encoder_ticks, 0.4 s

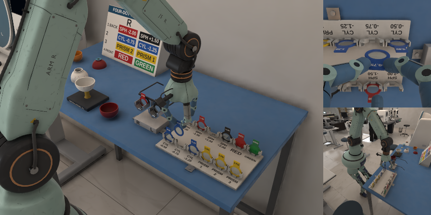R joints 18 17 113 4 42 -71, 405 -134 99, 1 0 -100, 64 77 1, 43, tips 0 -18 147, 14 9 146, -47 27 147. Torso joints 270. Base. Camera -292 -488 688, 70 42 -57, 50 -86 -2
2254,2241,3334,2097,2527,1235,43,0,-18,147,14,9,146,-47,27,147,270,0,0,2048

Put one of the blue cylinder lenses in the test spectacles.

2148,2190,3306,2071,2595,1351,29,0,-13,144,9,3,144,-47,27,147,270,0,0,2048
